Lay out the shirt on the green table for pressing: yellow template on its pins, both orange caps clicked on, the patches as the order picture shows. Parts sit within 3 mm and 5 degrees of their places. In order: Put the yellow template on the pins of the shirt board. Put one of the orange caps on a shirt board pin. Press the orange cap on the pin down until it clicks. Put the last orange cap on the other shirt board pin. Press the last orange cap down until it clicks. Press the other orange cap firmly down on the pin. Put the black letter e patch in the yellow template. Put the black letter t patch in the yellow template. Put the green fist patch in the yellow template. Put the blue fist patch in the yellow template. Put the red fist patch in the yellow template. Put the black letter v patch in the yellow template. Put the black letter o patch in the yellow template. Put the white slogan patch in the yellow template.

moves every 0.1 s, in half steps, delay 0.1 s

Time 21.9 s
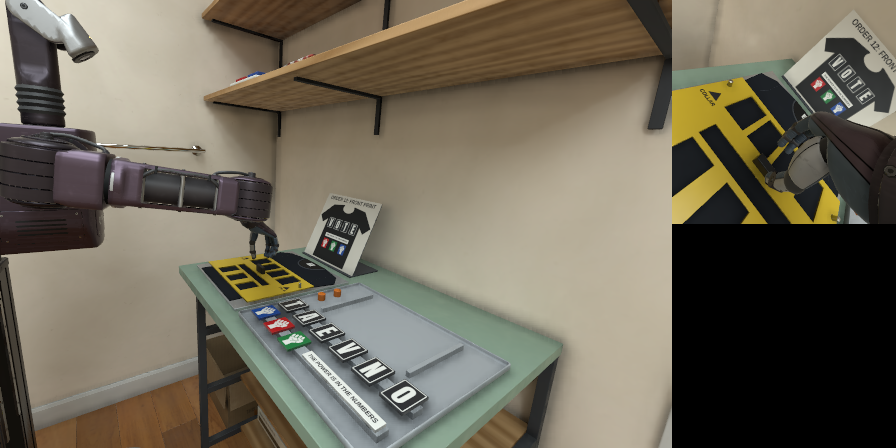C512 R445578489495600495563508578045t512511605i518570607m504566606r490556599l478560591e457523410

Rt501479498i502519498m502523500r502477459l505471467
Rm502516499r501490467l502482465
Ri500505498r501498481l500495476
Rl500500489
Rr500500498
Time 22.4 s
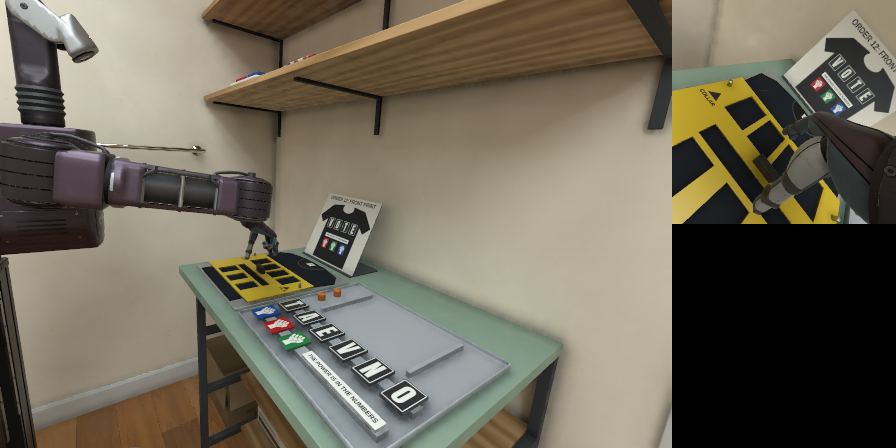C512 R445578489495600495563508578081t513490604i520586605m506589606r492533557l481533553e457523410

R507500493504500498500t499515501i500489500m500488500r500500499l501500497
R524498478508502496500
R544498459516506491500t500513501m500489500
R564498444525510483500t500509499i500492499m500489499
R576500433528512480500t500511500i500489500m500488500e531514403
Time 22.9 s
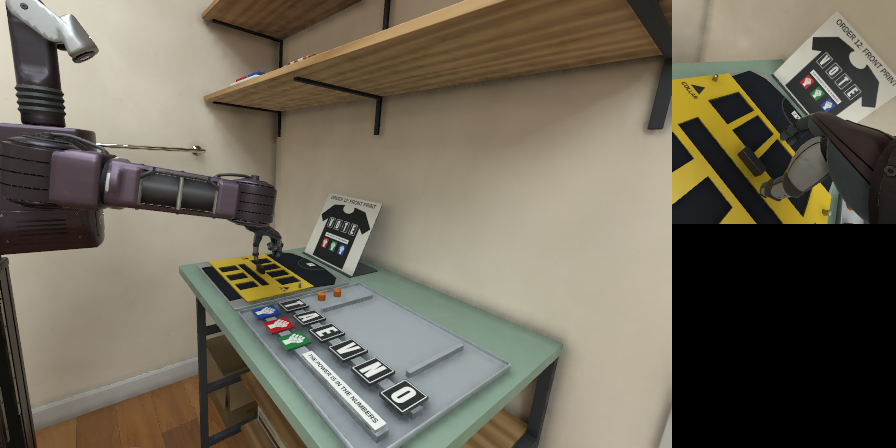C512 R454577482501600506566495575057t513506605i520574605m506576605r492533556l482533550e462525399

R584500428523512479500t500512500i500488500m500488500e524512403
R589500427515512484500t500505500i500495500m500490500e518504404
R589500427504512491500t500503500i500495500m500495500e512496417
R590500430493512500500i500498500m500499500e509482436
R592500434484512509500t500506499i500496499m500498499r500501498l500500499e507472450
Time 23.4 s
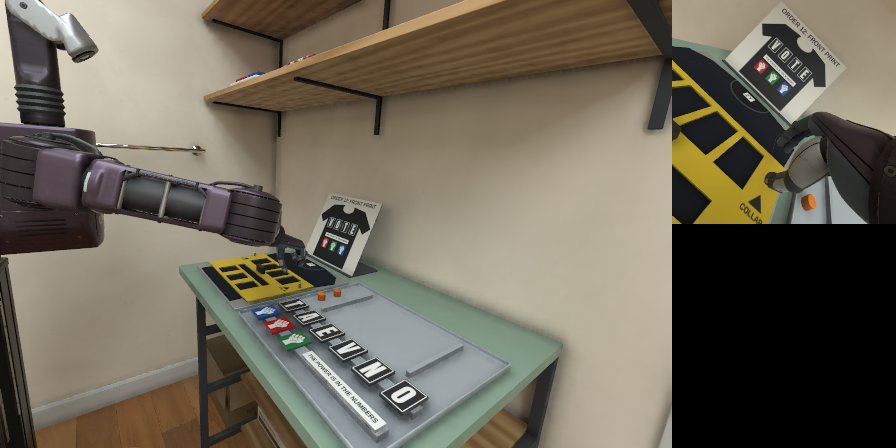C512 R477578464513598515572481567034t512516605i520562605m506562605r492533556l482533550e467525377

R590508437482510517500t500501500i500499500m500498500r500501500l500501500e505470460
R583518440482510519500t501506499i500497500m500495499r500500499l500500499
R561528454485508516500t500499500i500500501m500500501r500500501l500500501
R532536478492506509500m500501500
R509532494i500501500
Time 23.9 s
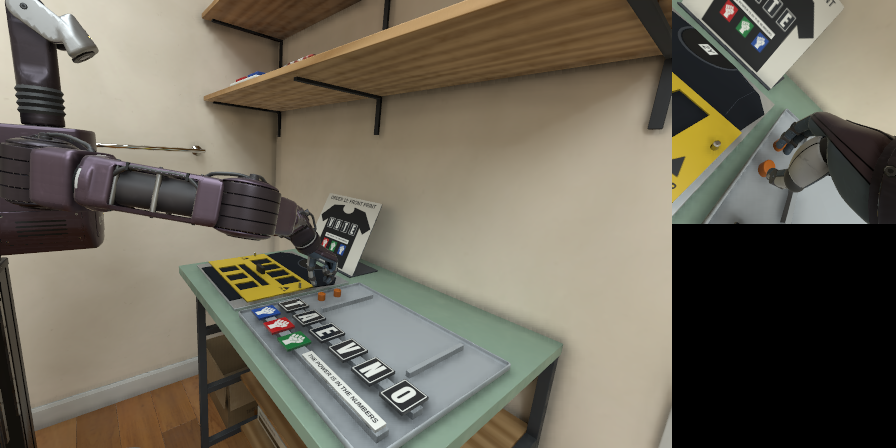C512 R495583452500600501578499563029t513519604i520560606m506560605r492534555l482533550e467522371

R498518499497502501500
hold
hold
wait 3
R498498503
hold
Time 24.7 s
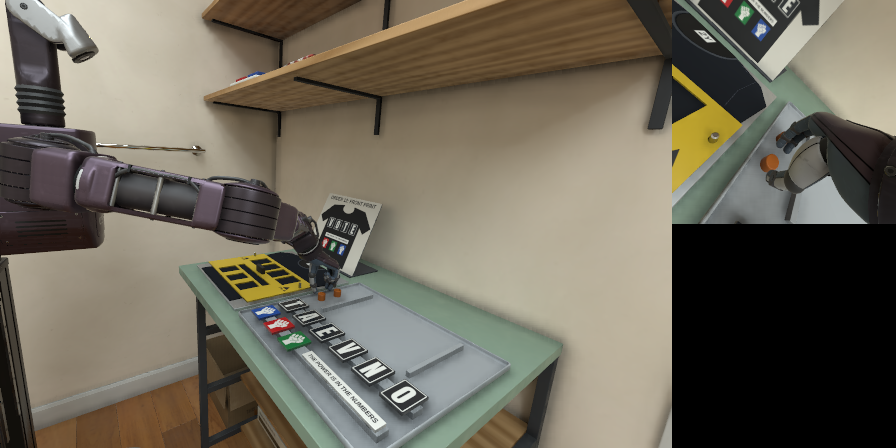C512 R495586451500600500578500562031t513518604i520561605m506561605r492534556l482533550e467523372

hold
R498498499
hold
hold
R496504499501500498500
R497510498
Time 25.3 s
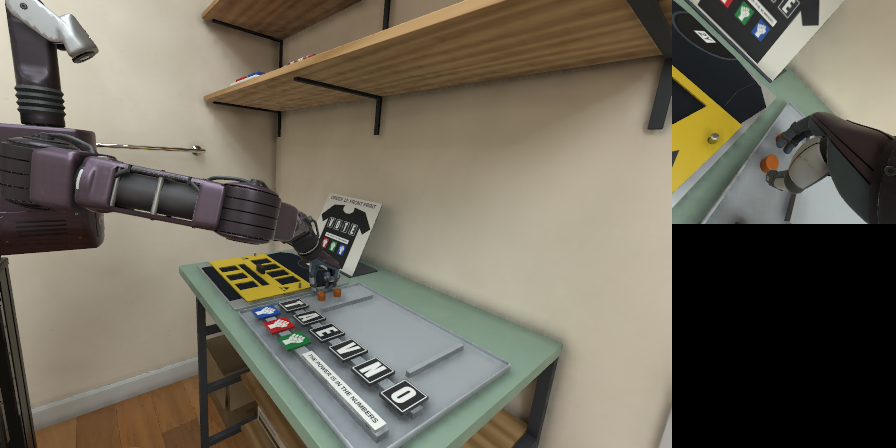C512 R495586451500600500578500562031t513518604i520561605m506561605r492534556l482533550e467523372

R497514498
R497514501
R496512502
R497510501
hold
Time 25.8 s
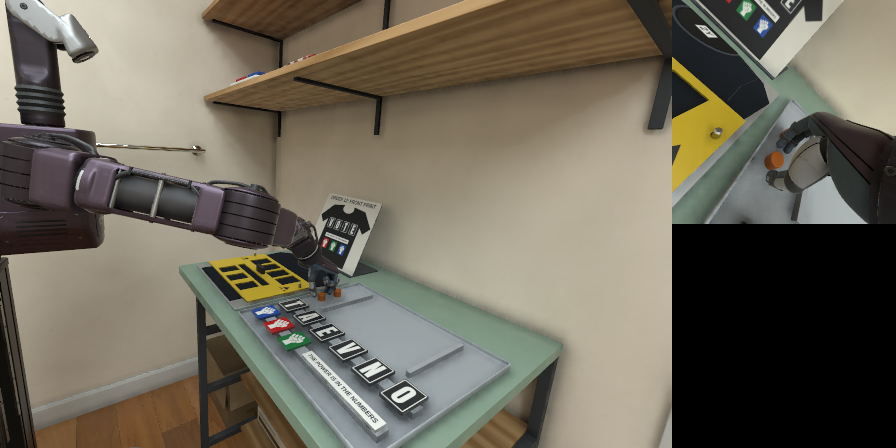C512 R495589451500600500578500562031t513518604i520561605m506561605r492534556l482533550e467525372

R497502501
hold
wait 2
Rt500505500i500495500m500495500
hold
Ri500495500
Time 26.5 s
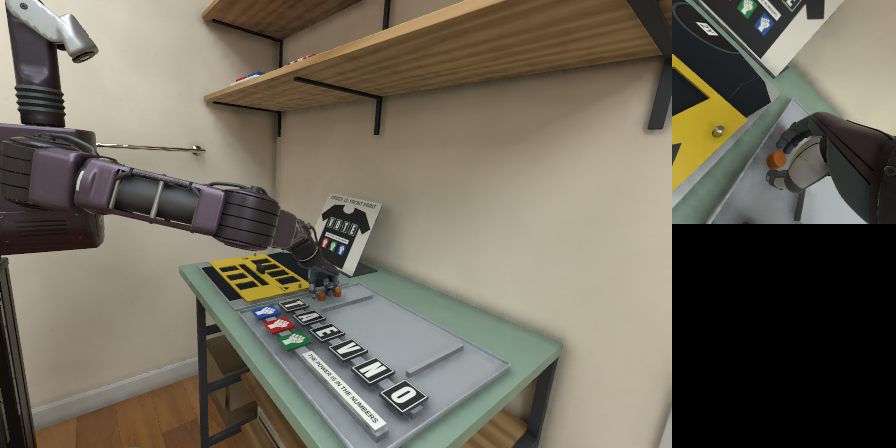C512 R495590451500600500578500562024t513521604i520557605m506558605r492534556l482533550e467526372

Rt500504500i500495500m500495500
Rt500503500i500495500
Rt500503500i500495500m500495500
Rt500499500m500495500
Rt500501500i500498500m500499500
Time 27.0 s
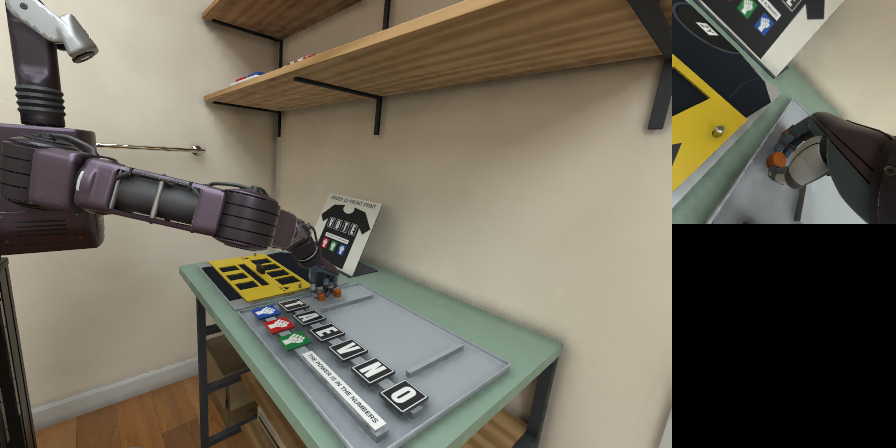C512 R495590451500600500578500562017t513523605i520552606m506552605r492534556l482533550e467526372

Rt501507498i500497499m500499499r500500499l500500499
Rt501513497i499496498m499498498r500500497l500500498
Rt501514496i499495498m499496498l501500498
Rt501512497i499494498l501500498
R498492499t501507499i499495499m500496499r500500498l501500498
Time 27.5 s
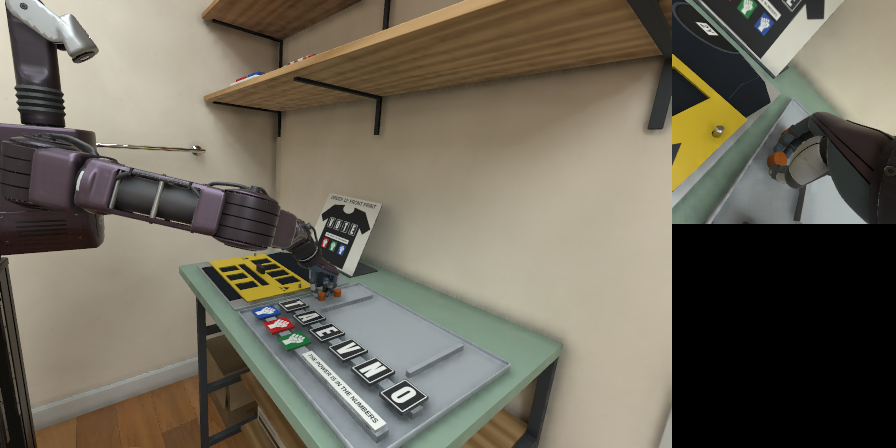C512 R495590451500600500578500562014t512525604i520552605m505553605r492534553l483533548e467526372

R498478499r500500498
R495460504t501507498r500500498l500500498
R486444510r500500498l500500498e504466501
R467444524
R446458541500502500500t501508498r500500498l500500498
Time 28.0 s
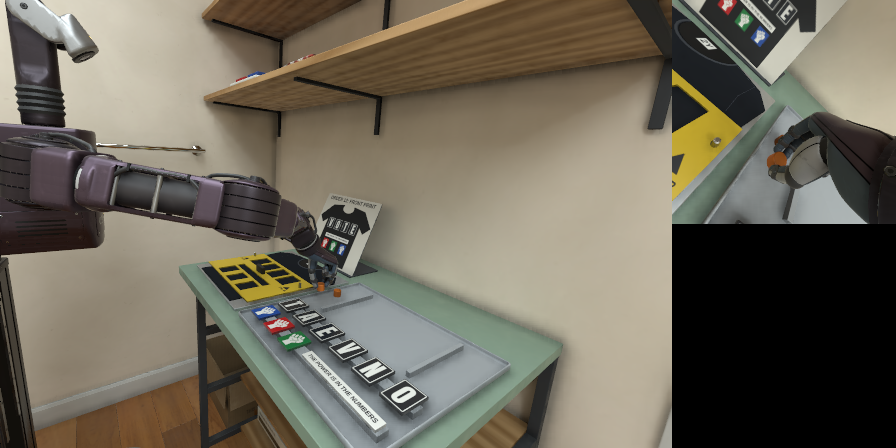C512 R493580453500600501578499562015t512524604i520551606m505552605r492534550l482533546e468520372

R435482551
R436500549500502500500
R450516536t501509498r500501499l500501499
R472524520
R488522507e498508511
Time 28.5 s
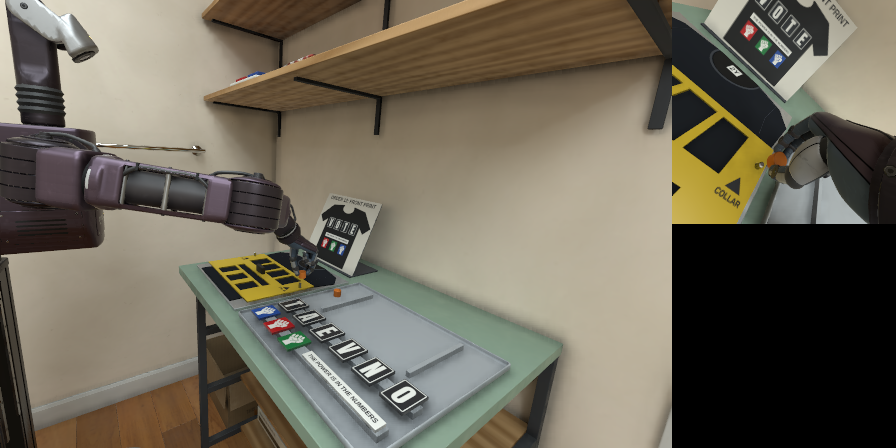C512 R480581463500600500579500561015t512525604i520551606m505552605r492534548l482534544e467522381

R494512501r499501499l500501499
hold
hold
R498500503500502500500
R497504505
R498506503
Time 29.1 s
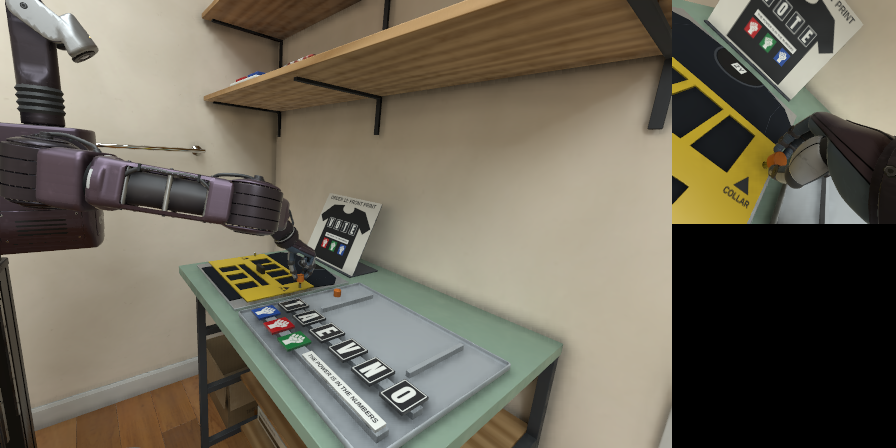C512 R479582463500600501580500560015t512525604i520551606m505552605r491535548l482535543e466523383

R499508502
R497508501
R497510501
R497512501
R497512501
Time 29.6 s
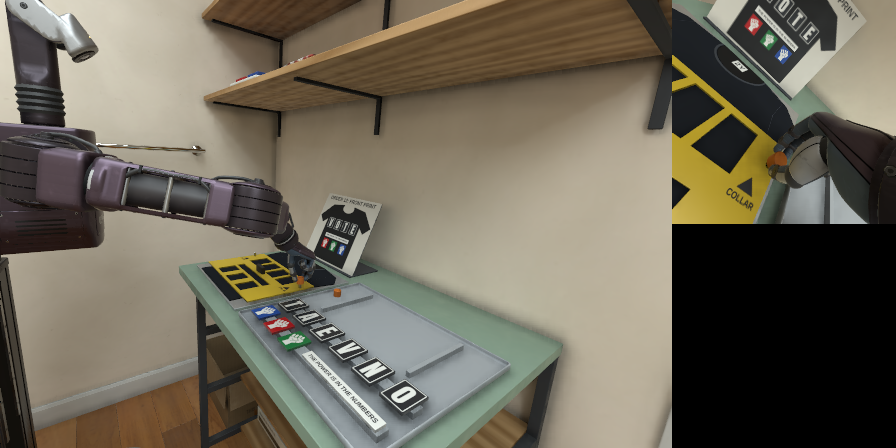C512 R479585463500600501580500560014t512525604i519551606m505552605r491535548l482535543e466524383

R497506501
hold
hold
R497502501t500510497i499494498m500496498r500501500
R499506502t501518494i499490497m500492497l500500501
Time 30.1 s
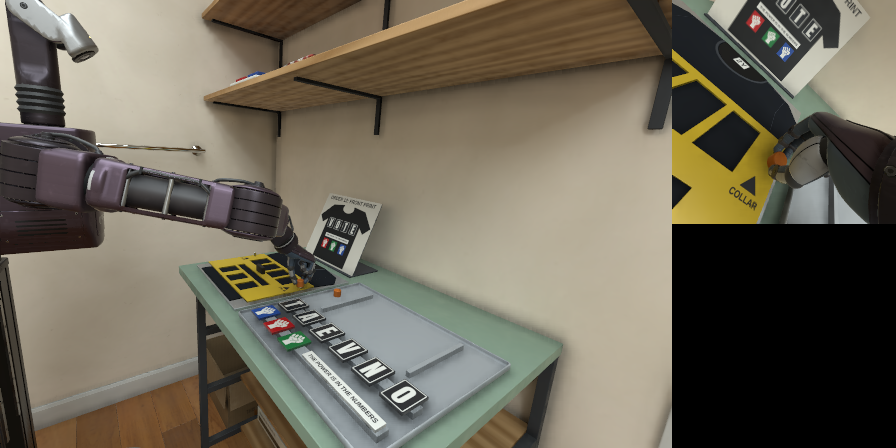C512 R479586463500600501580500560014t512525604i519551606m505552605r491535548l482535543e466525383

R499510502t502524491i498488495m500489495
R497514501
R497520501t504526489i498488495m499488494l500500499
R498528499t504529487i498487495m499487494r500500499
R498532499497500501500t505532484i498486494m499485493
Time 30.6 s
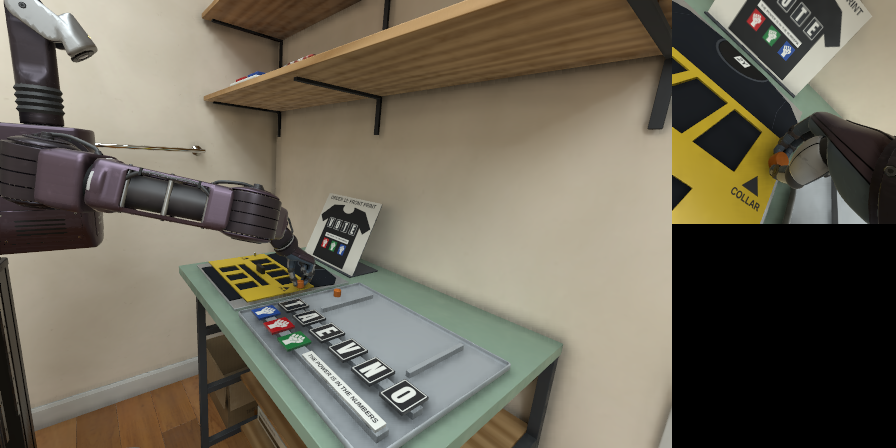C512 R479588464501600501580499560011t512526604i519549604m505551604r491536548l481535543e466527383

R498536499t505533483i498484493
hold
Ri496486494
R501518498t504531485i495492497
R503506499
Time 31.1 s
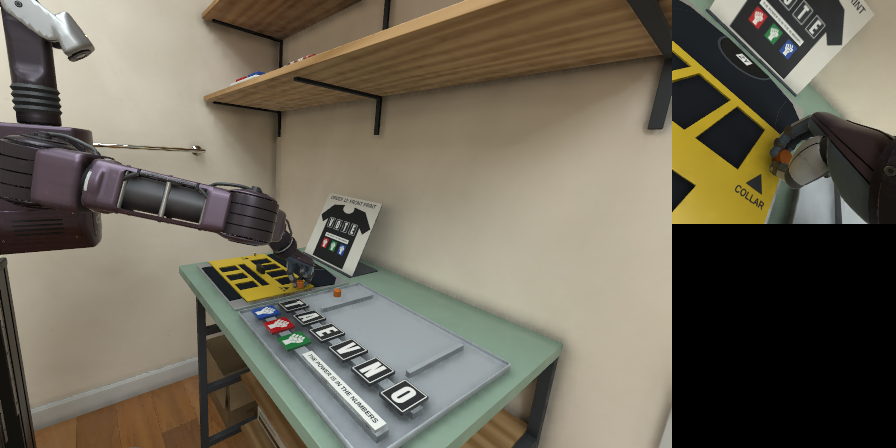C512 R479589464501600501580499560007t513528603i521544603m507553604r491536547l481535543e465527384

R504498498t505530485i497489495
R503492499
R503492499e502488497
hold
hold
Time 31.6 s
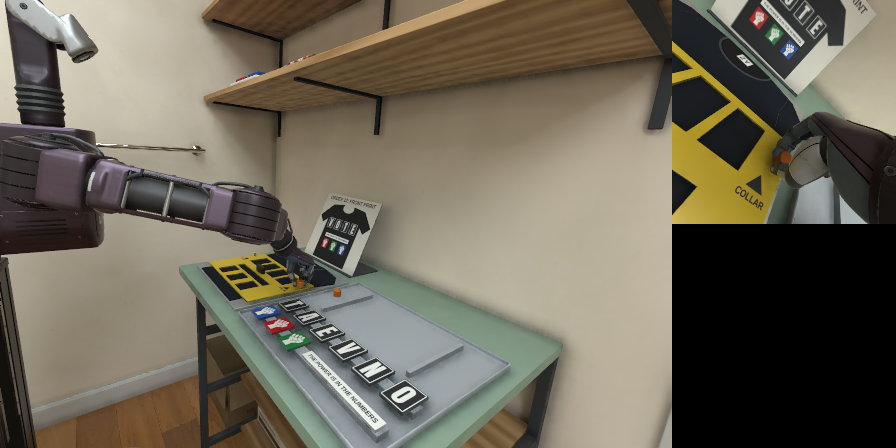C512 R478588464500600500580500560008t512528603i519544604m507554605r491536547l481535543e466526384

Ri497488494m497481491
hold
Rt503523490i499492496m499485494
R505494496t501516494i501494497m502490496
R504494493t496506498i501498499m502492497
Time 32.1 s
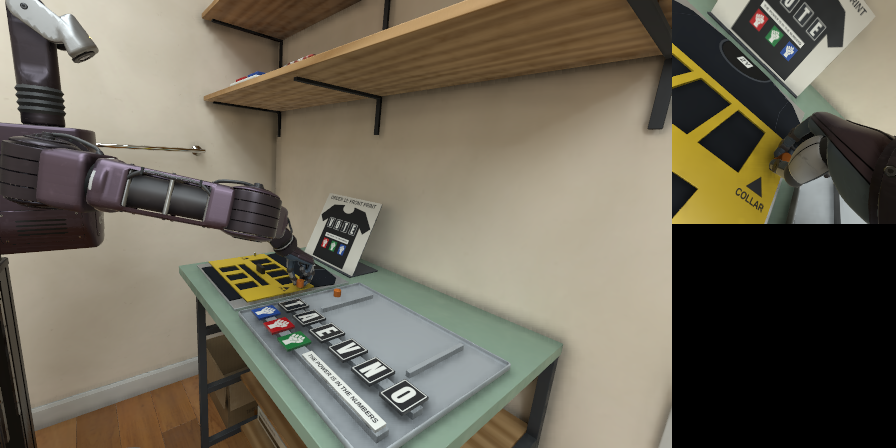C512 R479588464500600500580500561000t519536601i518543603m504552605r491536547l481535543e466526384

R502490494t494501500i500501500m500494498
Rt494500501i500502501m500495498
Rt494499501m500496498
Rt494498500i500502500l501500501
Rt494498500i500502500m500496498r500500501
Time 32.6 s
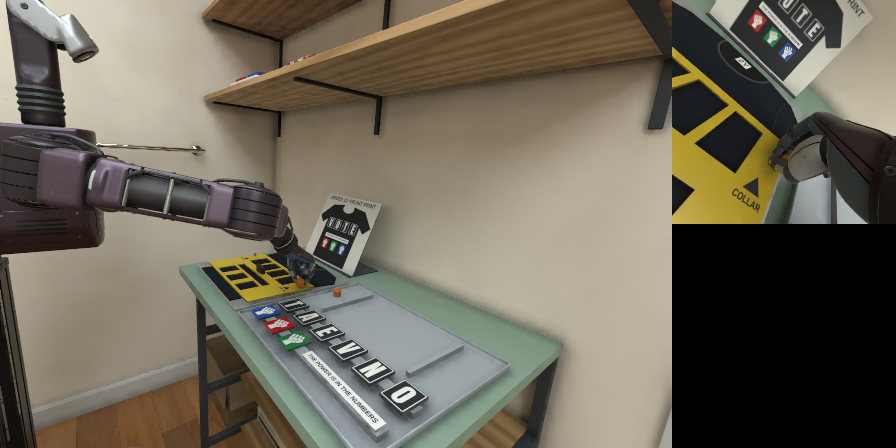C512 R479587464500600500580500560004t519533603i519545604m505553606r491536547l481535543e466525384

Rt494498500r500500502l501500502
R501498496t494500500r500499502
R501492496t495504499i500498500m500494498
R501486496t495505498m500494497r500500499l500500499
R501482496t495506498i500497499m500493497
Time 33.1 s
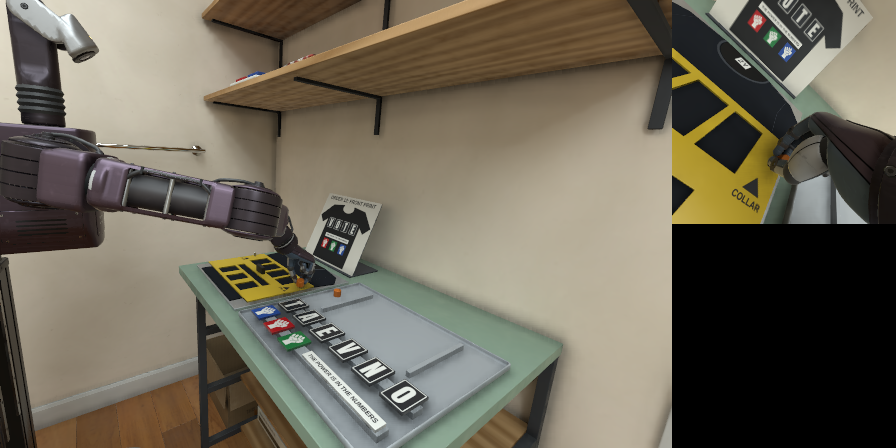C512 R479586464500600500580500560005t518531603i519545604m505552606r492535549l482535544e466525384

R501480496t496507498
Rt498502499m500497499r500501499
Rt499502500i500499500m500499500
R496498502t498496503i500500502m500500503r500498508l501498507
Rm500499502
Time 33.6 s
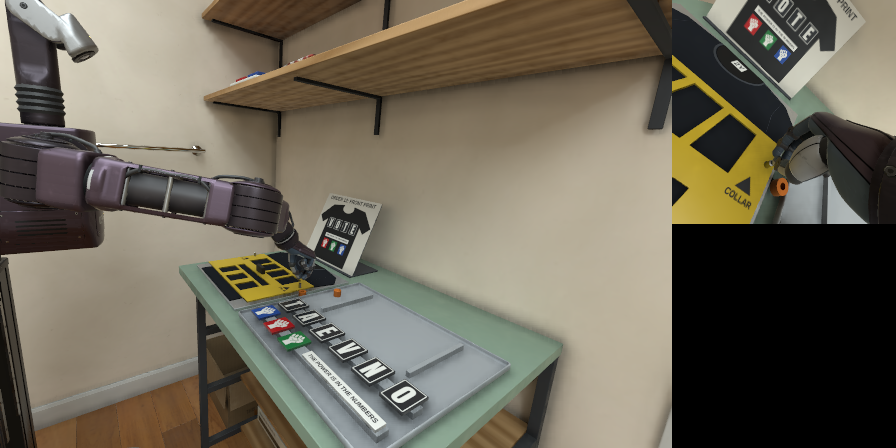C512 R479583463500600500580500560000t514535602i520545604m505546603r492536548l482535543e466523383

Rt499499502i500498501m500498501l500499506
Rt500503501i500496500m500496500
R497504501t500505500i500497500
R497510501t501505498i500497499m500498499
R497510501t501510497i499495498m500495498r500500498l500500498
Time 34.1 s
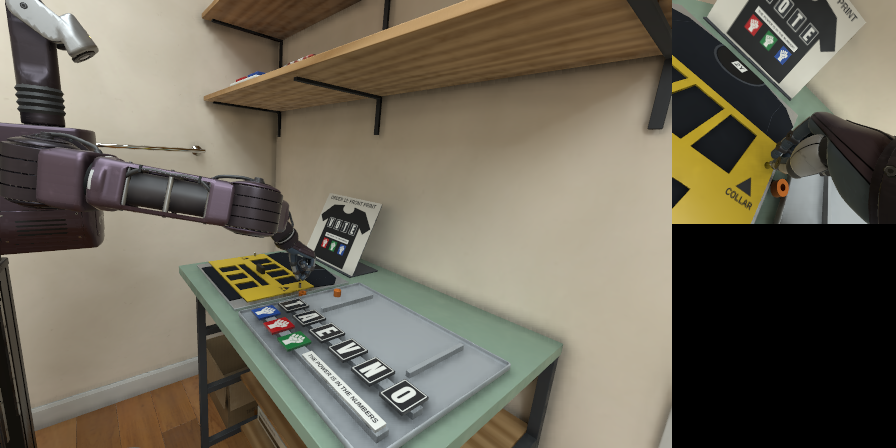C512 R479584463500600500580500560000t512535605i520543606m505543605r492534556l482533550e466524383

Rt501507498i499496499m500496499l501500498
Rt500505498i499497499m500497499r500500497
Rt500504499l501500498
Rt500503499i499498499m500498499r500501498
Rt500505498i499498499l500501499
Rt500505498
Rm499498499
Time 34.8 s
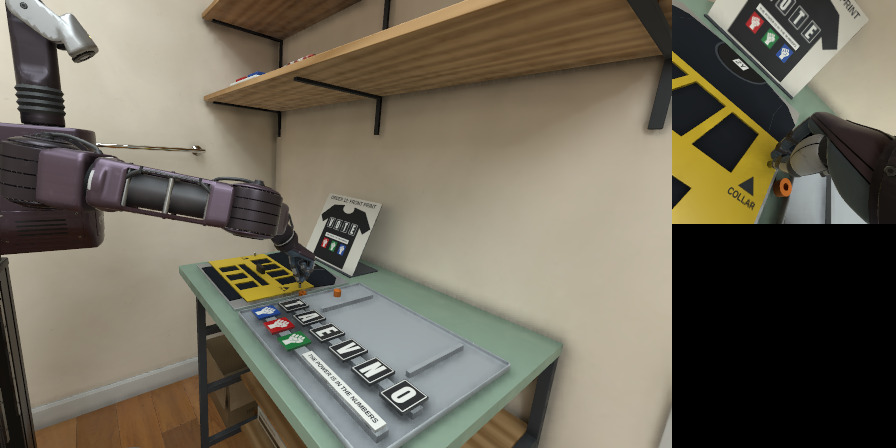C512 R479585463500600500580500560000t513535604i520542605m506542605r492535552l482534547e466524383

R497496501l500500499
R497486501r500500499
R497476501t501505499
R497466501
R500460500
R500472500
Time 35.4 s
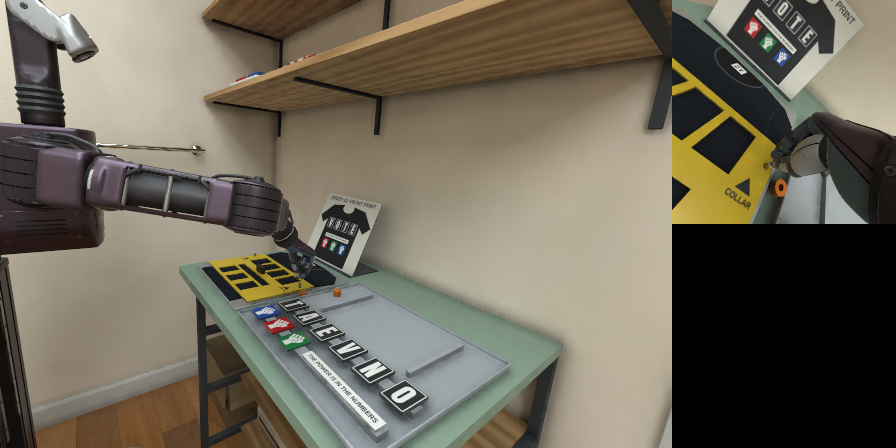C512 R479580463500600500580500560000t513536605i520542605m505542605r492534551l482534546e467521382

hold
R497498501
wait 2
Rl500500501
Rr500500501
hold
Rt500503499i500499500
Rt500494501i502510502m500495496
Rt499477503i500525503m499489480r500500501
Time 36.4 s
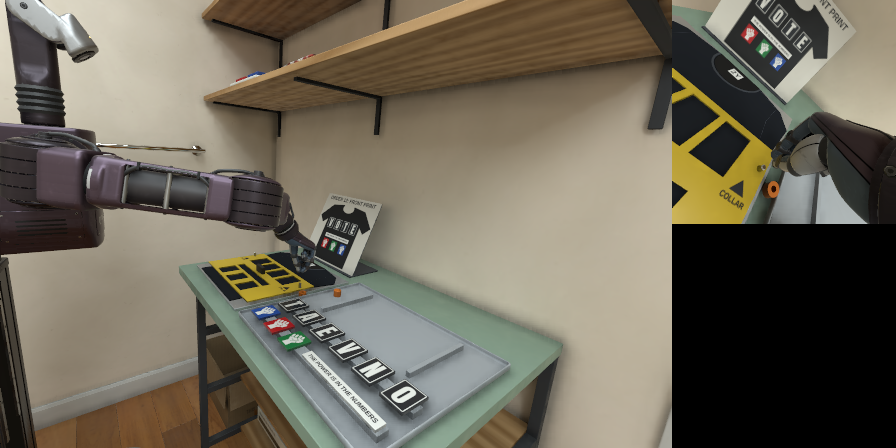C512 R479577463500600500580500560000t513536605i520543606m505542605r492534552l482534547e467520382

Rt499469502i496537501m499491466r500500502l500500501
Rt500467499i493536497m500499464
Rt501476497i495523496m501505477r500500502l500500501
Rt501482496i495512496l500500501
Rl500500501
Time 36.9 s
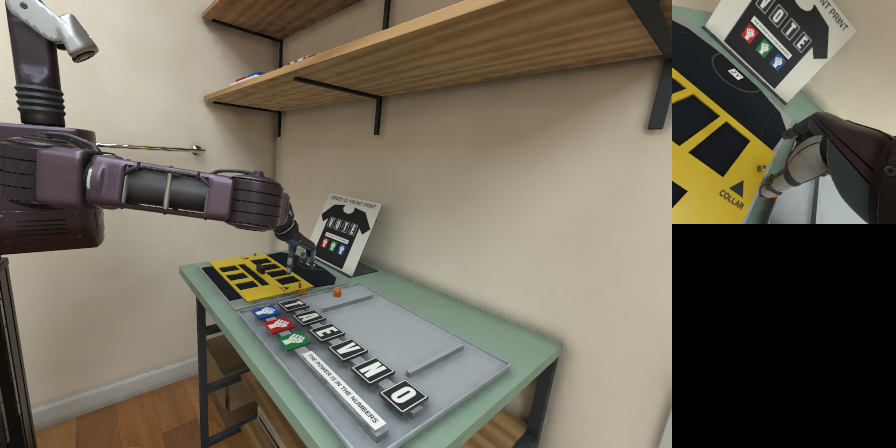C512 R479578463500600500580500560050t513498606i515586605m505536564r492534554l482534548e467520382

Rr500500501
hold
Rl501499501
hold
Rt500505501i500495501
R498498496490500493500t500516501i500483502
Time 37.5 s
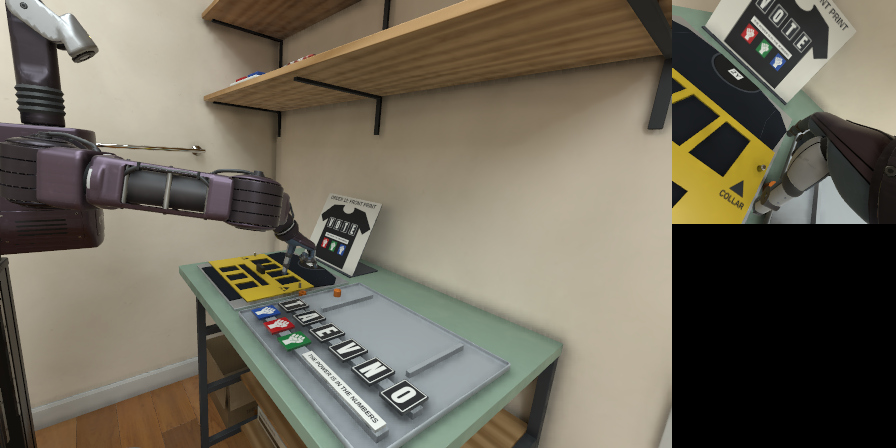C512 R479578463500600500580500560059t513491603i513588604m505536563r492534555l482533550e467520382

R498498489479500484500t500516501i500483501e499474523
R497500486473500480500t500513500i500486500e497460537
R497500486471500478500t500512500i500488500e495456540
R499504487471500478500t500503500i500497500m500500499e492464545
R499506487471500478500t500508500i500493500m500500498r500500499l500500499
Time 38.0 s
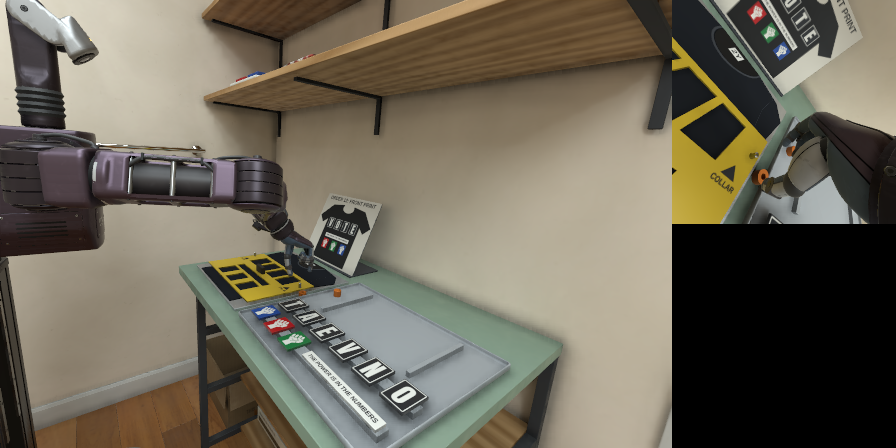C512 R480578459516596479580500560028t513511605i513566605m505536563r492534555l482533550e465512391

R498514489468500479500t500503500m501500500r500499500l500500501
R497520491468500479500
R496520495469500477500t500504500m500500501r500500501l500500501
R496520499473500480500i500497500r499500500e465462578
R496522502479500484500t500502500i500499500e469478566
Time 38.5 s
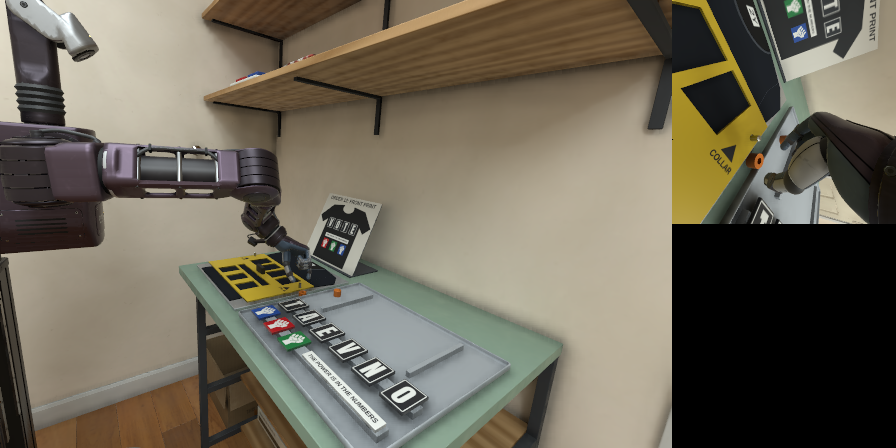C512 R480582456534583455580500560020t513516605i513562605m505536563r492534556l482533550e460508406

R496526502488500489500t500503500i500497500l500500499
R497520501t499500500i500501500
Rr501500500
Rt500499500
hold
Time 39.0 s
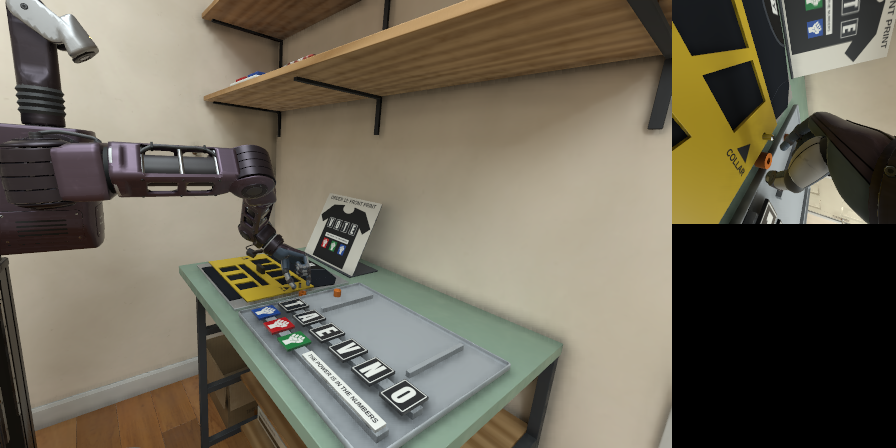C512 R480586457537579451580500560020t513517605i513562605m505536563r492534555l482533550e457510411

R497500501
hold
hold
hold
R498500499
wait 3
R499506497
R501516496499500502500
R502522494
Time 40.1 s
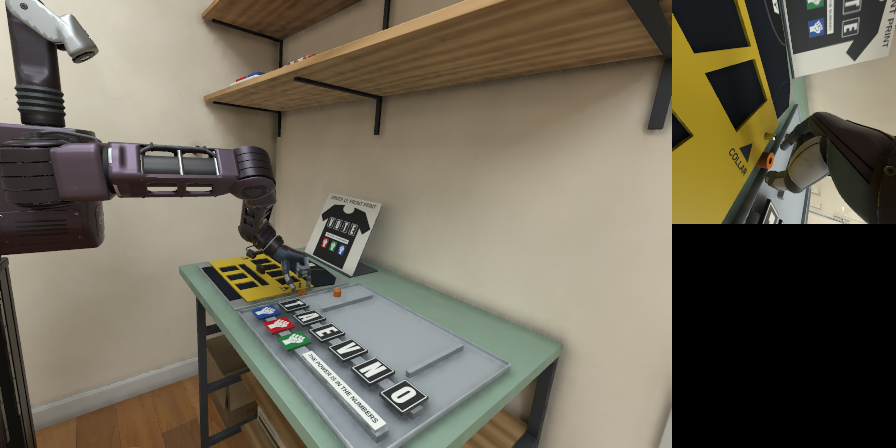C512 R481588456537579451580500560020t513517605i513562605m505536563r492534555l482533550e458511410

R502520494
R502516494
R501512496
hold
hold
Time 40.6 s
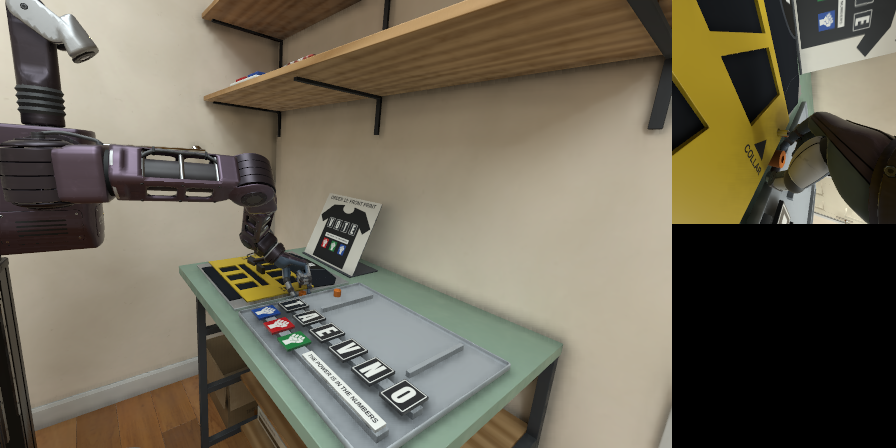C512 R481592455537579451580501560020t513517605i513562605m505536563r492534555l482533550e458514410

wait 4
R497498501
hold
hold
Rt500513500i500489500
hold
Rt500512500i501488500
Rt500504499i500496499m500500499
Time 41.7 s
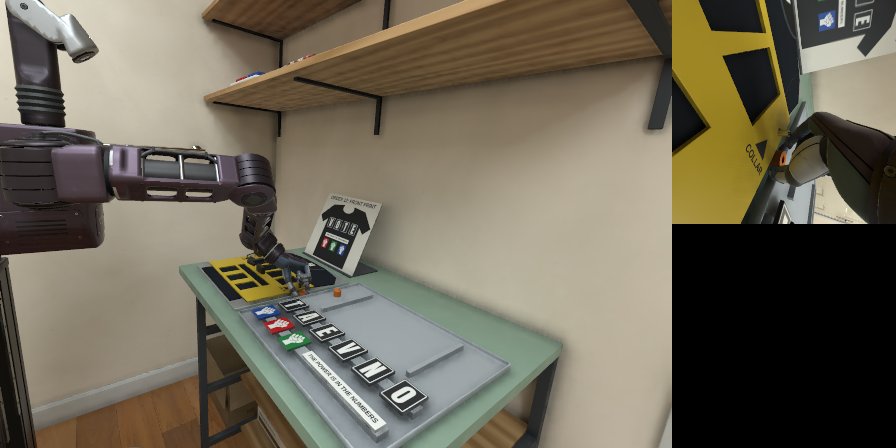C512 R481592455537579451580501560007t512525605i513554606m505536563r492534555l482533550e458514410

Rt501508497i501492497m500500498r500500498l500501498
Rt501509496i501491496m500500497l501500498
R497488501t501512496i501490497r500500497l501500498
R497472501m500500497l501500498
R493460500503496502500r500500498
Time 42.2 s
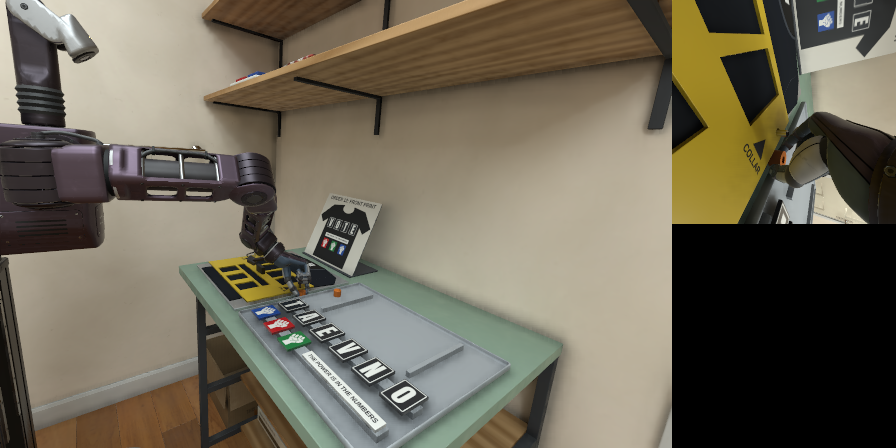C512 R481590455537579451580501560006t512526604i513553605m505536559r492533553l483533547e458512409

R485460497510492507500t501511498m500500497r500500498l500500498e511460476
R479468496516486513500
R480480494519482518500m500500497r500500498l500500498
R483488496523480520500
R486490496523478523500m500500498r499500498l500501498
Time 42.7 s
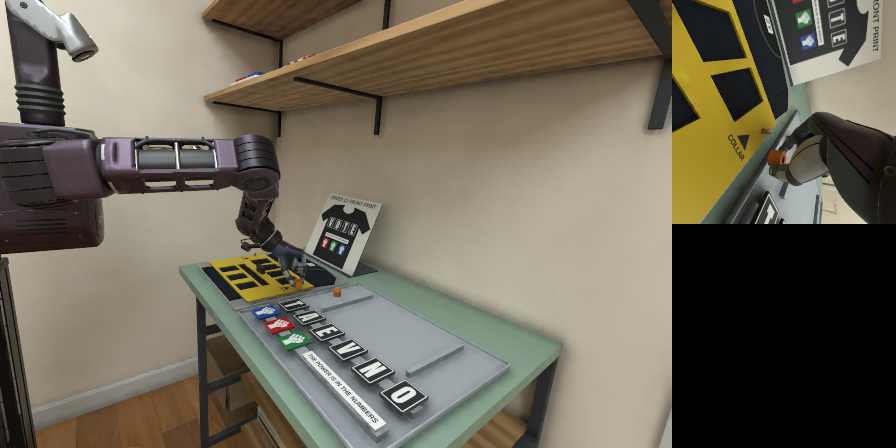C512 R477583454532589467571501570006t512526605i513554605m505537555r492533550l482533545e463505399

R484492494522478524500
R484494494521478523500m500501498r500501498
R483496496519478525500
R485498497519478525500e509498443
R485498497518478527500
